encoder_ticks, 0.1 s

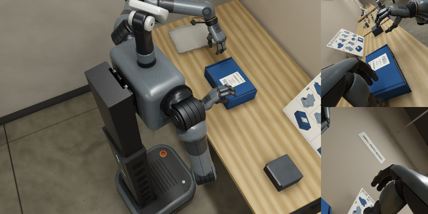R joints -4 30 -64 100 -98 -86 103, 412 -94 974, 87 -35 -35, 38 0 93, 50, tips 17 13 123, 27 80 125, 6 80 124, -16 80 120. L joints 46 64 -53 100 104 -60 -52, 546 179 972, -1 0 -100, -9 100 0, 40, tips 17 -18 123, 26 -75 125, 6 -75 125, -13 -40 67. Torso joints 754. Base. Camera -284 -660 2219, 27 47 -84, 83 -55 -5
2006,2392,1319,3181,929,1069,3222,50,17,13,123,27,80,125,6,80,124,-16,80,120,2572,2780,1450,3191,3229,1365,1462,40,17,-18,123,26,-75,125,6,-75,125,-13,-40,67,754,0,0,2048

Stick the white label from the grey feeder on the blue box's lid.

2005,2391,1318,3181,928,1068,3221,50,17,13,123,26,80,125,6,80,124,-15,80,121,2573,2781,1450,3192,3229,1362,1463,41,17,-18,123,26,-76,125,6,-75,125,-13,-40,67,754,0,0,2048
